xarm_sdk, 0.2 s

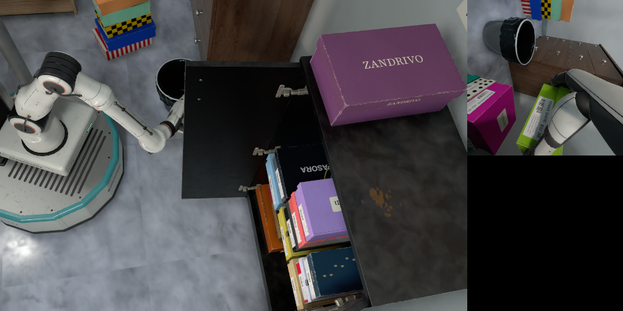R 613 269 429, 77 41 -48, -47 88 0, 136, tips 22 -25 169, 30 159 170, 6 159 171, -17 165 162, -40 153 142. Base. Camera 790 -561 1983, -1 42 -91, 95 27 12
arm.set_servo_cartesian([612.5, 268.9, 429.2, -179.7, 61.0, -151.7])
arm.set_gripper_position(850)
arm.move_thumb(22.3, -25.5, 168.7)
arm.move_index(29.7, 159.4, 170.2)
arm.move_middle(6.0, 158.7, 171.4)
arm.move_ring(-17.2, 165.1, 161.8)
arm.move_little(-39.7, 152.8, 141.7)
base.move(0.0, 0.0, 0.0)

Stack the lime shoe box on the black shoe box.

arm.set_servo_cartesian([576.9, 239.3, 452.5, -179.7, 60.9, -144.4])
arm.set_gripper_position(847)
arm.move_thumb(19.1, 6.6, 175.7)
arm.move_index(29.5, 139.5, 176.4)
arm.move_middle(5.7, 148.5, 173.3)
arm.move_ring(-16.8, 161.1, 163.7)
base.move(0.2, -0.2, 0.0)
